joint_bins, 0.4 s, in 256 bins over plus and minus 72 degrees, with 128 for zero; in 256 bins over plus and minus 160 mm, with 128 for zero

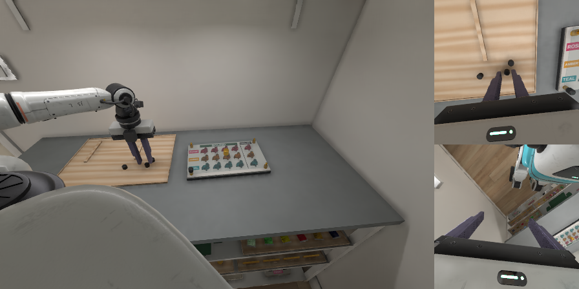R joints -8 136 51 107 -34 102 -131, 292 -231 383, 0 0 -100, 0 100 0, 128. L joints 76 107 -86 105 -88 81 48, 274 574 41, 0 0 -100, 77 -64 0, 29. Torso joints 327. Base. Head 43 39. Camera 133 58 487, 57 53 -63, 68 -73 0

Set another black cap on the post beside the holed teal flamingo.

128 128 128 128 128 128 128 255 134 128 123 128 126 129 128 58 129 128 128 128 128 128
